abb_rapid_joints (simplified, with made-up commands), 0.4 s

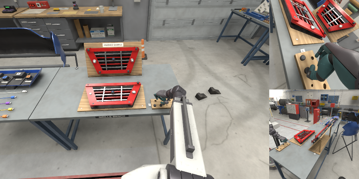R joints 16 81 17 34 -60 -65, 603 -60 44, 1 0 -100, 80 60 1, 14, tips 17 25 104, 17 71 105, 6 36 86, -8 32 78, -18 33 70. Torso joints 695. Base. Head -3 47. Camera 33 166 803, 68 -4 -73, -5 -100 0
MoveAbsJ [16.4,80.8,17.3,33.6,-60.4,-64.8], v10, fine, tool0;
g_MoveTo 13.6;
Set_thumb [17.5,25.1,103.7];
Set_index [17.0,71.1,105.4];
Set_middle [6.1,36.2,86.4];
Set_ring [-8.3,31.5,77.9];
Set_little [-18.2,32.6,69.9];
Set_torso [695.1];
Set_base [0.0,0.0,0.0];
Set_head [-3.0,46.9];

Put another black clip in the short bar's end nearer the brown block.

MoveAbsJ [19.0,78.6,25.4,35.2,-62.5,-71.8], v100, fine, tool0;
g_MoveTo 13.7;
Set_thumb [17.3,25.0,104.3];
Set_index [17.6,70.2,105.4];
Set_middle [5.8,36.1,86.6];
Set_ring [-8.4,31.3,77.1];
Set_little [-18.0,32.2,69.6];
Set_base [0.1,0.0,0.0];
